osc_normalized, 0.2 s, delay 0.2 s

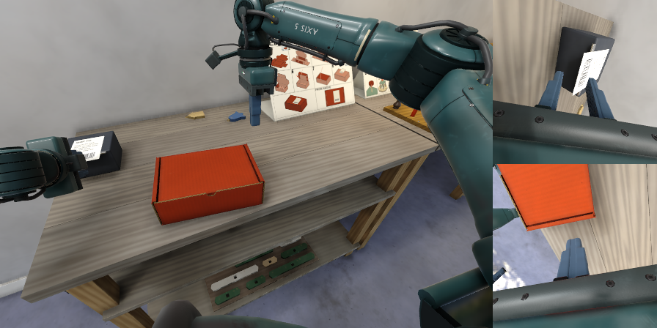R 538 -168 168, -10 0 -100, 99 -2 -10, 0. L 593 256 85, 82 8 -57, 57 5 82, 35. Base. Camera 111 -23 408, 74 -21 -64, -28 -96 0

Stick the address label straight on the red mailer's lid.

[0.000, 0.000, 0.000, 0.000, 0.000, 0.000, 0.99, 0.056, 0.008, -0.002, 0.000, 0.000, 0.000, 0.35, 0.000, 0.000, 0.000]
